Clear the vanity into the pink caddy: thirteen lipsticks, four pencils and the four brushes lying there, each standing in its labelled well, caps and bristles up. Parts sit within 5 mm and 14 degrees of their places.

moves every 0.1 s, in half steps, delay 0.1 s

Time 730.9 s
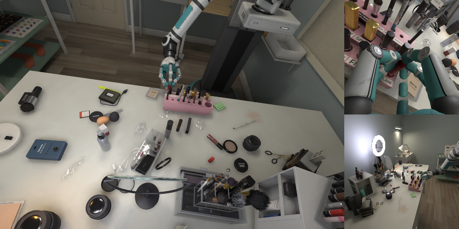C553 R521644405506539408406533508017t500483643i513496641m509512642r494516643l483490644e576541488

R500508500507500500500
R502500501
hold
hold
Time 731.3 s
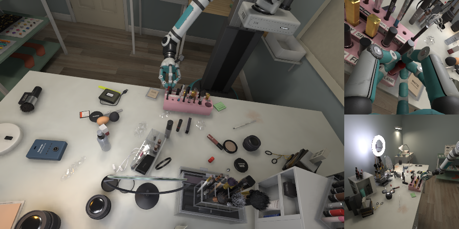C553 R521646404507543410406533509016t500483643i513496641m509512642r494516643l484490643e576541487

Rr499495498l504505498
Rt500497501i504499502m501503501r497499500l500503500
Rt500491503i511497504m506509503r493505502l492501502
Rt500488504i515495505m508512505r490509504l488499503
Rt500490503i512496504m507510504r490509504l487499503
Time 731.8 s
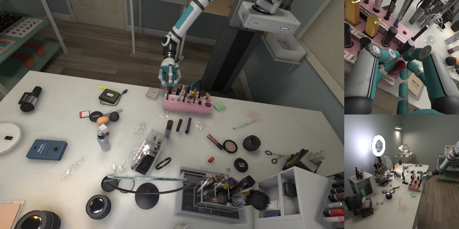C553 R521646405507543410406533509027t500477645i519494644m512516644r492519644l481490644e576541487

Rr491505502l491500502
Rr495501501l496501501
Rr498500500
hold
Ri501500500
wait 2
